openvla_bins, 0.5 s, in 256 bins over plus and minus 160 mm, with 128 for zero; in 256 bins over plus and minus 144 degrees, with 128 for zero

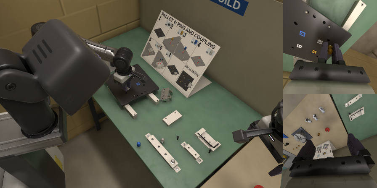R 317 148 530, 0 64 77, -26 -74 62, 94. L -76 -38 1003, 0 65 76, -61 60 -51, 16. Base. Camera 847, 0 -64 -77

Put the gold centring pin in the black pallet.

128 128 128 128 128 128 255 92 86 175 128 122 121 0 128 128 128
